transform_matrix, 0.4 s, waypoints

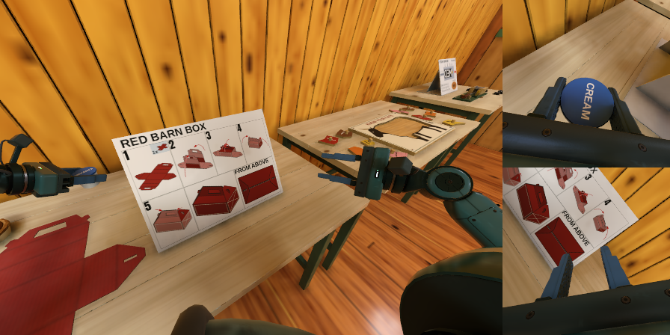R 404 -301 1011, 73 66 -18, 46 -29 84, 40. L 619 309 951, 62 -59 -52, -69 -73 -1, 55. Base. Camera 114 -24 1264, 78 -22 -59, -27 -96 0
right matrix: -0.497 0.465 0.733 0.404 0.693 -0.295 0.658 -0.301 0.521 0.835 -0.176 1.011; gripper: 0.040
left matrix: 0.372 -0.687 0.624 0.619 -0.360 -0.726 -0.586 0.309 0.856 -0.007 -0.518 0.951; gripper: 0.055
base: 0.000 0.000 0.000

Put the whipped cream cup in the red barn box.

right matrix: -0.497 0.465 0.733 0.404 0.694 -0.295 0.657 -0.301 0.522 0.835 -0.176 1.011
left matrix: 0.346 -0.732 0.586 0.471 -0.384 -0.681 -0.624 0.356 0.856 -0.009 -0.516 0.931; gripper: 0.045
